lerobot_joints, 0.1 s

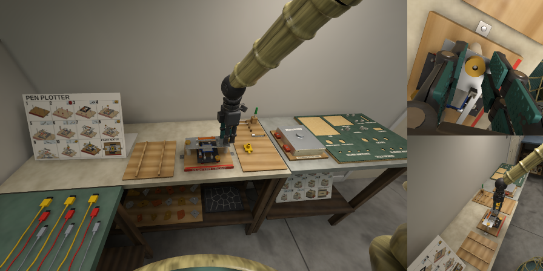R joints 152 7 16 114 -21 -42 105, 662 -136 110, 0 0 -100, -98 -20 0, 30. Torso joints 530. Base. Head -3 39. Camera 136 -5 550, 78 -4 -63, -5 -100 0
{"j1.pos": 151.7, "j2.pos": 7.4, "j3.pos": 15.8, "j4.pos": 114.0, "j5.pos": -21.0, "j6.pos": -41.9, "j7.pos": 105.2, "grip.pos": 27, "t1.pos": 530.1, "forward.pos": 0.0, "left.pos": 0.0, "turn_left.pos": 0.0, "pan.pos": -2.9, "tilt.pos": 38.9}

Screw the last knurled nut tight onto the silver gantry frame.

{"j1.pos": 149.6, "j2.pos": 13.2, "j3.pos": 20.6, "j4.pos": 113.9, "j5.pos": -31.0, "j6.pos": -45.0, "j7.pos": 86.7, "grip.pos": 27, "t1.pos": 530.2, "forward.pos": 0.0, "left.pos": 0.1, "turn_left.pos": 0.0, "pan.pos": -2.8, "tilt.pos": 39.0}
